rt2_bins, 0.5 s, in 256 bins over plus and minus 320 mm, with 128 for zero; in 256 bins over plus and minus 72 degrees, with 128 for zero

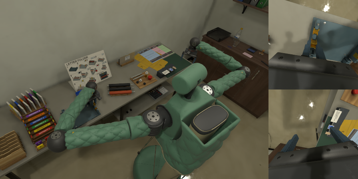R 489 -550 1109, 0 0 -100, 83 56 0, 110. L 613 411 895, 0 0 -100, -11 99 0, 18. Base. Camera -277 705 2052, 53 -44 -72, -55 -83 9

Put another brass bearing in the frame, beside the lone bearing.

0 128 128 128 128 128 128 0 128 128 120 128 127 128 255 128 128 128
